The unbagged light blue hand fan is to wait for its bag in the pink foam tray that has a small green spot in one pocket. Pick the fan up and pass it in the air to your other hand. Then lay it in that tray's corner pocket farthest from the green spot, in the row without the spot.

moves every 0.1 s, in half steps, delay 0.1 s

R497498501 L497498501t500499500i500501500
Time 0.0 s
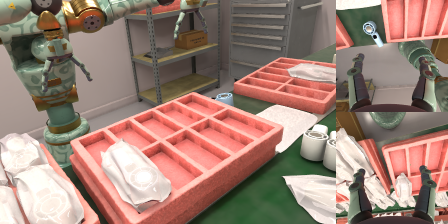C527 R438543381500600500589500546083t500451596i500549597e378507363 L512531428500600500411500454083t500550596i500451597e495504486

L502506501503502499500t500495500i500505500
L511516500506506501500
L529538500511510500500t500495500i500505500e506502481
L546562501515512500500t500496500i500504500e509506469
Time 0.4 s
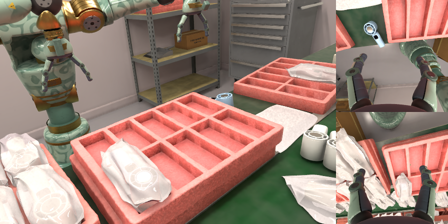C527 R438543381500600500589500546083t500451596i500549597e378507363 L516536427500600505409502458077t500544597i500456597e496504484

L555578500518514499500t500496500i500504500e511508461
L555582500518516499500i500503500
L551584503518518499500t500495501i500510501
L550586507520516500500t500481501i500530498
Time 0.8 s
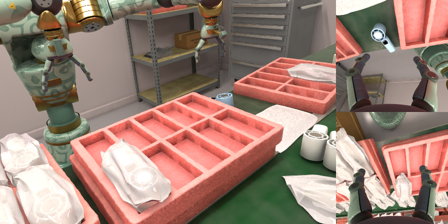C527 R438543381500600500589500546083t500451596i500549597e378507363 L528554428501598519405507469068t500540597i500461597e498506476

L543588513520516500500t500495501i500509501e509526445
Re502504501 L535590516518516499500t500505499i500491499e505536450
L524574515516514498500
L511548514512510499500
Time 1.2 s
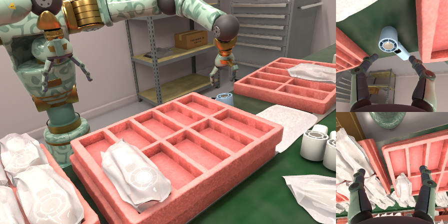C527 R438543381500600500589500546083t500451596i500549597e378508363 L537573431504595532402510481061t500538597i500465598e499512466

L500526509506506501500i500495499
hold
L497498503
hold
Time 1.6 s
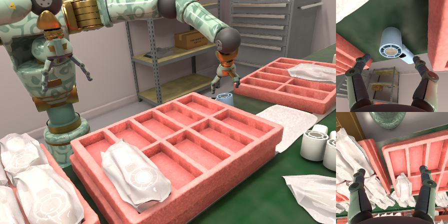C527 R438543381500600500589500546083t500450596i500549597e378508363 L538577432504594535402510484068t500540597i500461597e499513464

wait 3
L495494502
L493494501
hold
hold
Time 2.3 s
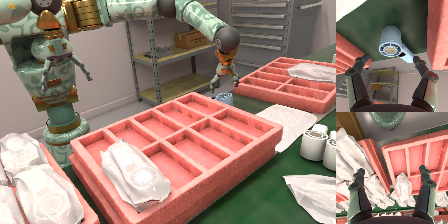C527 R438543381500600500589500546083t500451596i500549597e378508363 L537576432504594535402510484068t500540597i500460597e499513465

hold
L498510505
L499524513
L500540520
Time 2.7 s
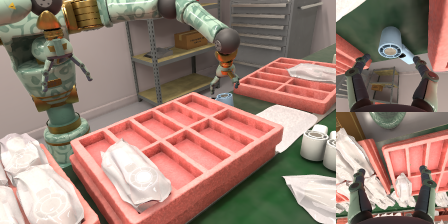C527 R438543381500600500589500546083t500451596i500549597e378508363 L537579433504594535402510484068t500540597i500460597e499514465

L500546520t500495500i500505500
L500536515
L498522510
L497510507t500491500i500515500
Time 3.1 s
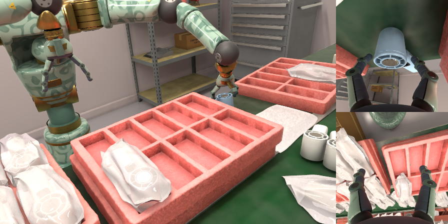C527 R438543381500600500589500546083t500450596i500549597e378508363 L538587436504594535402510484060t500535597i500465597e499518465

Lt500499500i500501500
Lt500489499i500520497
Lt500500499i500499500
Lt500498500i500500499
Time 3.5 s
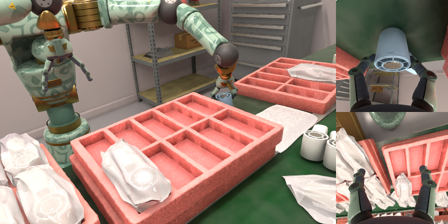C527 R438543381500600500589500546083t500451596i500549597e378508363 L538588437504594535402510484048t500531596i500472597e499518465

Lt500486498i500523494
Lt500470491i500544478
Lt500461481i500550462
Lt500461481i500548463
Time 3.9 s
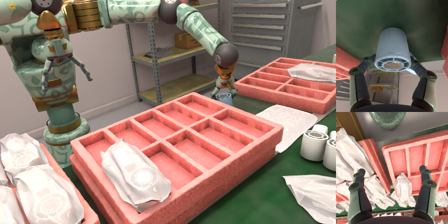C527 R438543381500600500589500546083t500450596i500549597e378508363 L538588437504594535402510484044t500529596i500474596e499518465

Lt500459478i500549460
Li500549459
hold
Rt500504500i500494500 L498494499
R498500499503506499500t500512500i500488500 L499486497
R499502497507514499500t500512500i500489500 L501474494
R502504495511522496500t500510499i500490499 L506454487
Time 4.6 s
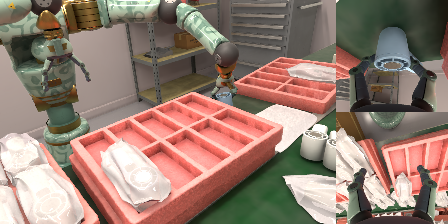C527 R438543381500600502590499543071t500458597i500541597e377508363 L538586436504594535402510484044t500529596i500474596e499517465

R506506492513528495500t500507500i500496500 L510436483
R507508490514530498500t500504500i500496500 L510428478
R508508488514530498500t500505501i500484499 L506428476
R509508489513528495500t500497500i500498500 L495432472502496501500
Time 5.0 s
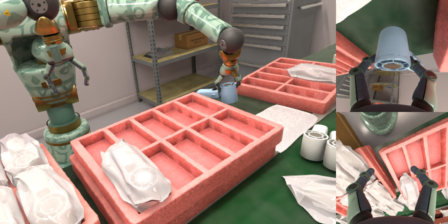C527 R440545379503599511597494524056t500467597i500534597e376511362 L541573432504594535402510484044t500529596i500474596e499513463

R509508491513528495500t500500499 L478438466502490501500
R507508490515530496500 L460452462501478503500
R507508490515530496500t500501500 L447466461501468507500
R507508490514530498500 L440478462503464508500e496490470
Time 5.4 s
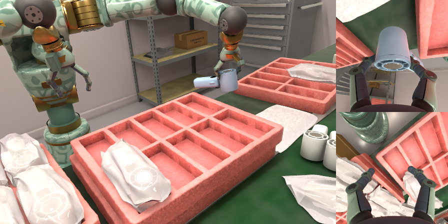C527 R442547377509598520599490503053t500467596i500531597e376514362 L537562425500594535403509476044t500529596i500474596e499510460

R509508491514530498500 L437482461503464508500e493492471
R506508492513530495500 L436484462503464508500e494496475
R506508492513530495500 L436486462503462508500e494498475
R507506490515530496500 L436486462504462506500e494498480
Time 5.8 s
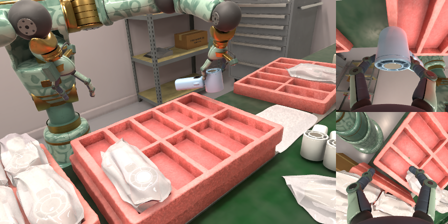C527 R445549374518594528596488476054t500467597i500532597e374517362 L522558415483592535415504448044t500529596i500474596e498508454

R507508490515530496500 L435488464502462505500e496496480
R507508490514530498500 L435490464501462507500
R508508493512528497500 L435490464503462508500
R509508491513528495500 L436492462503462508500
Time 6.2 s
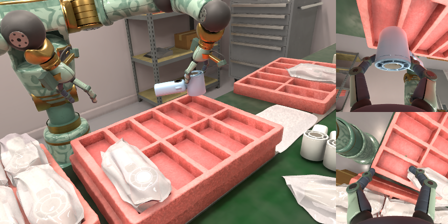C527 R447551372527590533588490454054t500467597i500532597e372521361 L508556406469590530433501425044t500529596i500474596e497507452

R507508490515530496500 L436494462501462507500
R506508492515530496500 L435496464501464507500
R506508492513530495500e494508499 L435496464503464508500
R507508490512530497500 L435502464503462508500
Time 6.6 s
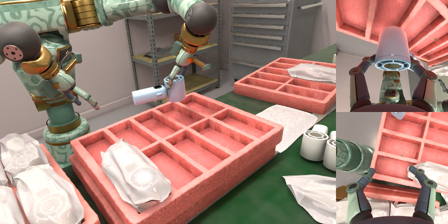C527 R450553370538586535575494434054t500467597i500532597e370523361 L494556398457588521457500410044t500529596i500474596e497508449

R508506493514528498500 L440508467501462507500
R504504495512524497500 L460512478502468505500
R502502496508516497500 L476514489502476505500
R498500499503508499500 L488508497501486503500
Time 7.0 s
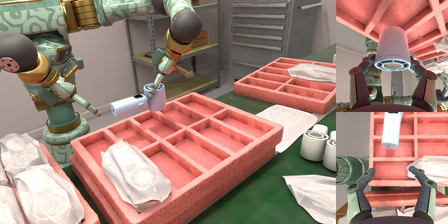C527 R451555368546581535561500421054t500467597i500532597e369525361 L484558391448585510481500402044t500529596i500474596e497510449

hold
R497498501
hold
L499500502
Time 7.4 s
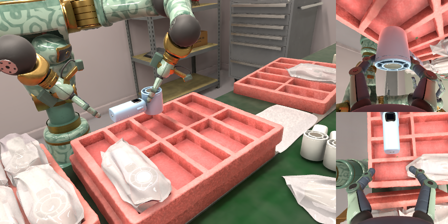C527 R452555368547581535559500419054t500467597i500532597e369525361 L483559391447585508485500401044t500529596i500474596e497510449

L498514504498500499500e499500493
L497530503496500498500
L497542503495500496500
L498550504
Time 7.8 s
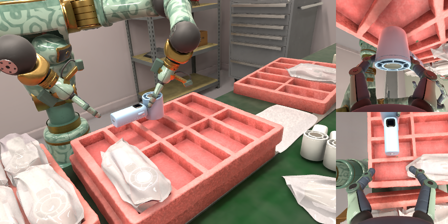C527 R452555368547581535559500419054t500467597i500532597e369525361 L483565391449586507485499401044t500529596i500474596e497511449

L498540504498500499500
L497524503t500466486i500544473
L497510501t500487498i500521495
L497500501t500501500i500499500
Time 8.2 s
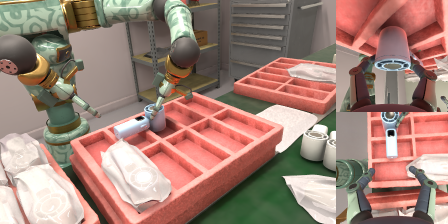C527 R452555368547581535559500420054t500467597i500532597e369525361 L483572391449586506485498401044t500529596i500473596e497514449

Lt500504500i500497500
Lt500505500i500496500
Lt500505500i500494500
hold
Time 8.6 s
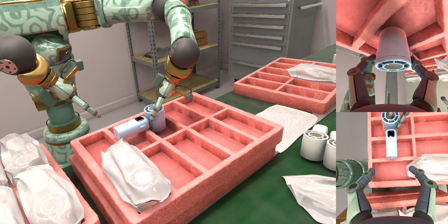C527 R452555368547581535559500419054t500467597i500532597e369525361 L483572391449586506485498401054t500534596i500469596e497514449

Lt500501500i500497500
Lt500499500
hold
L497496501t500503500i500496500
L502484501
L508468501
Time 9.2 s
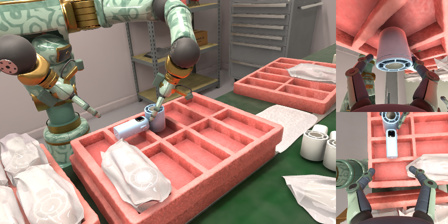C527 R452555368547581535559500420054t500467597i500532597e369525361 L483571391449586506485498401061t500536596i500464597e497514449

L522446505
R500502504 L533426508t500503500i500497500
R521516521 L538420513
R544532535 L539424515
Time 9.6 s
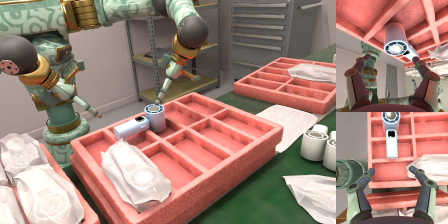C527 R453556369547581534559500419054t500467597i500532597e369525361 L489558392449586506485498401067t500539596i500461597e497510451

R553542539 L532442517
R547546537 L521460512e496482498
R527528523 L508480506
R505508509 L499492502
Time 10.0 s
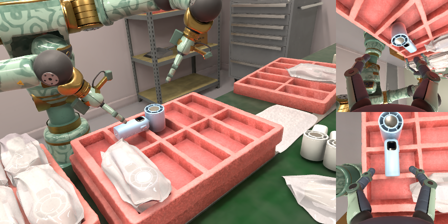C527 R463565376547581535559500420054t500467597i500532597e379530365 L496548395449586506485498401070t500541596i500460597e497506453

hold
hold
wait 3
R495496502 L497500501
hold
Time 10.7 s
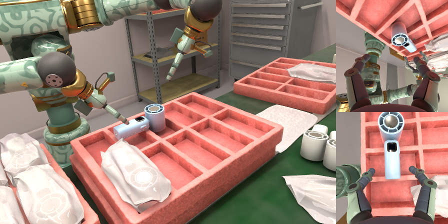C527 R463565377547581535559500420054t500467597i500532597e380531365 L496548395449586506485498401070t500541596i500460597e497505452

hold
L497498503
hold
R500504504502500501500
R507514508505502502500
R514526513507502503500
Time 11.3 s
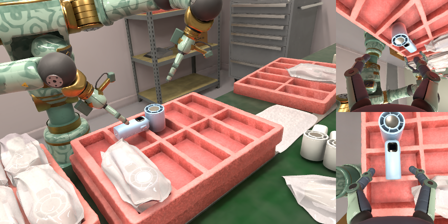C527 R464567377546581536559502419054t500467597i500532597e381532366 L496548395449586506485498401070t500541596i500460597e497505453

R520538518508502506500e533514519
R520538518t500505500i500495500
R513526515502500501500
R505514509
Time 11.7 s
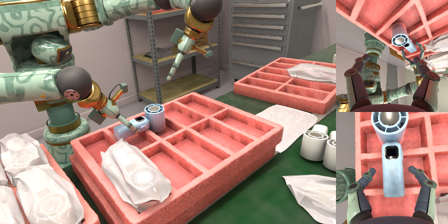C527 R469574381544581539558507419048t500470597i500529597e386535369 L496548395449586506485498401070t500541596i500460597e497505453

hold
hold
Rt500496500i500493500
Ri500488500
Ri500488500
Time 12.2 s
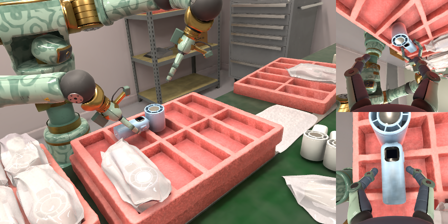C527 R469575381544581539558507419043t500470597i500525597e387535370 L496548395449586506485498401070t500541596i500460597e497505452

Rt500506499i500493498
Rt500524495i500476489
Rt500537485i500463472
Rt500540476i500460458
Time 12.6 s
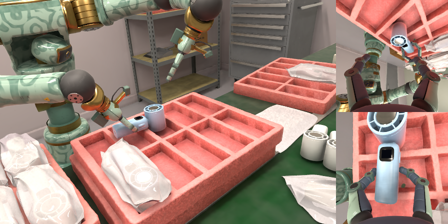C527 R469575381544581539558507419029t500475596i500515596e387535370 L496548395449586506485498401070t500541596i500460597e497505453

Rt500537477
Rt500537476i500459456
Rt500537477
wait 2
R497484501 L495496502497508497500
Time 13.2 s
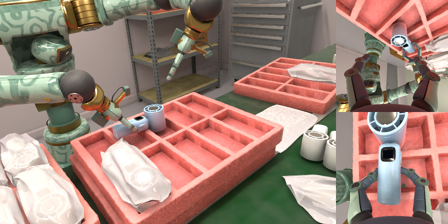C527 R469575381544581539558507419027t500477595i500516595e387535370 L496548395449586506485498401070t500541596i500460597e497505453

R497468501 L492494503494516493500
R497452503 L487490505492524490500
R497442503 L482488505490530489500
R497448501502494496500 L481486507490534489500
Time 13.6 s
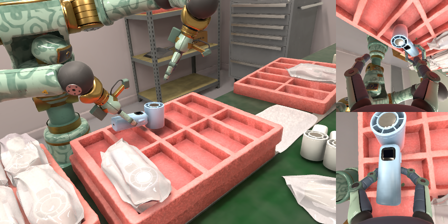C527 R469567381544581539558507419027t500477595i500516595e386531368 L495547396455589508471494404070t500541596i500460597e497504453

R499460502503486493500 L481486507491534487500
R501464507504478491500 L481486507491534487500
R506464511505472489500 L481486507488534488500
R512466518507468485500 L481484507488534488500
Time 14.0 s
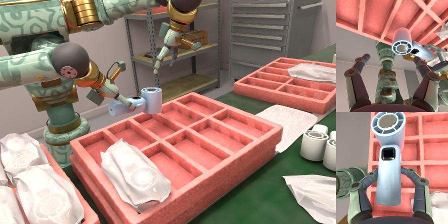C527 R470559382543577546568506427027t500477595i500516595e389529369 L492544397466593512447491416070t500541596i500460597e497502455

R514472522505468485500 L481486507491534487500
R512482518503474488500 L481486507491532487500
R507490514504480491500 L481486507488532488500
L481486507488534488500e498488504
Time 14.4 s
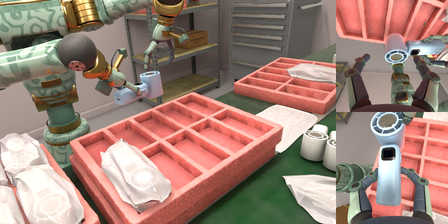C527 R473554386539572557581501442027t500477595i500516595e393529372 L489542398477597512429491431070t500541596i500460597e497501456

R497496503501496498500 L481486507491534487500
L481486507491534487500
L481486507490534489500
L481486507490534489500
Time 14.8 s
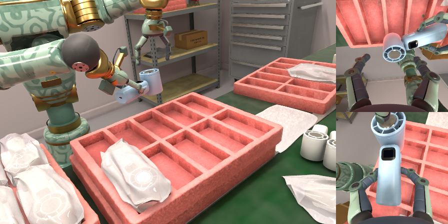C527 R473554386538571560584500446027t500477595i500516595e395529373 L485539399490599507411494455070t500541596i500460597e497499459

L481488507490532489500
L486490507492526490500
L491492505493518492500
L495496502497510497500
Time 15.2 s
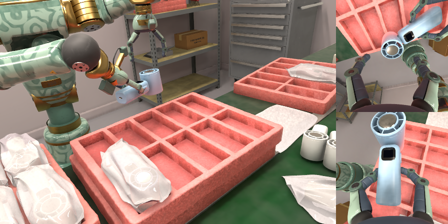C527 R473554386538571560584500446027t500477595i500516595e395529373 L483537400499600502403499476070t500541596i500460597e497499461

hold
R497498501 L496498500
hold
hold
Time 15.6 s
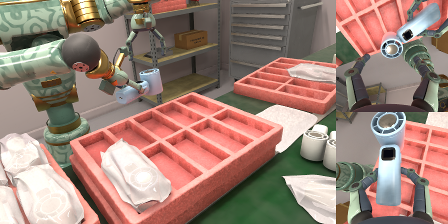C527 R473554386538571560584500446027t500477595i500516595e395529373 L482536400500600501402500479070t500541596i500460597e497499461

hold
L493512506496502494500
L490530508492506490500
L492548507491508487500
L497558503492508488500t500495500i500505500
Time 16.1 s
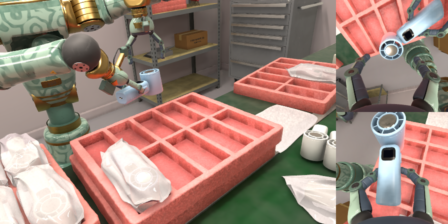C527 R473554386538571560584500446027t500477595i500516595e395529373 L482540401504600498402503481070t500541596i500460597e498500463

L500546500494504493500t500486501i500518501
L500528500t500496500i500504500
L497512501t500486499i500521498
Lt500504500i500496500
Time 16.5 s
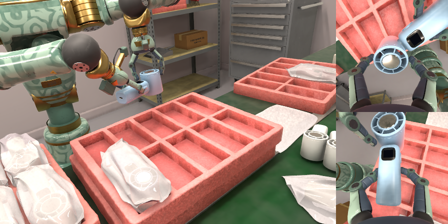C527 R473554386538571560584500446027t500477595i500516595e395529373 L482550401509599494402508484053t500532597i500468597e498504464

Li500495499
Lt500499500i500510499
Lt500477496i500538488
Lt500462486i500551469
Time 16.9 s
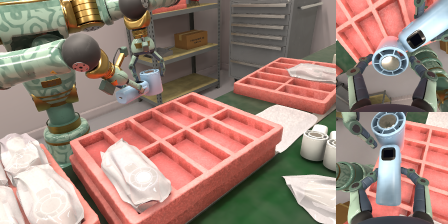C527 R473554386538571560584500446027t500477595i500516595e395529373 L482550401509599494402508484054t500533597i500468597e498504464

Lt500462482i500550462
Lt500461479i500550458
Lt500461478
Lt500461479
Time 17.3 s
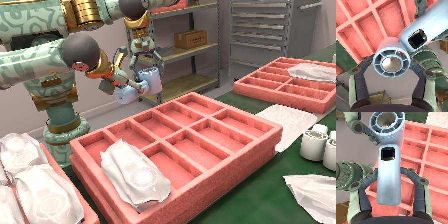C527 R473554386538571560585500447027t500477595i500516595e395529373 L482550401509599494402508484044t500527596i500472596e498504464

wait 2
Rt500522493i500470483
Rt500499500i500498500
Rt500498500i500502500
Rt500496500i500504500
Rt500495500i500509500
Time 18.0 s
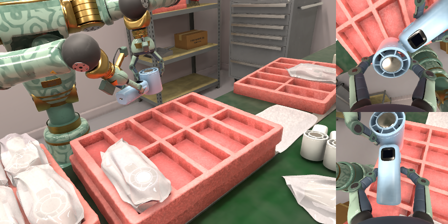C527 R473554386538571560584500446031t500475595i500517596e395529373 L482550401509599494402508484044t500527596i500472596e498504464

Rt500495500i500509500
Rt500498501
Rt500502501
R493494497t500497501i500507501
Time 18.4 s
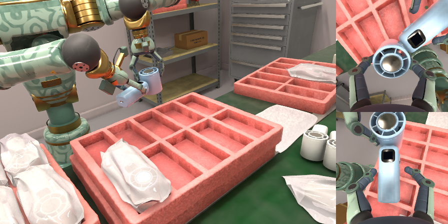C527 R473554386538571560584500446045t500470596i500526596e395529373 L482550401509599494402508484044t500527596i500472596e498504463

R485484489
R472474483 L503498499500496500500
R457466479e467482476 L510498498498490499500e496494498
R445464480t500490500i500511500 L521498496496480498500
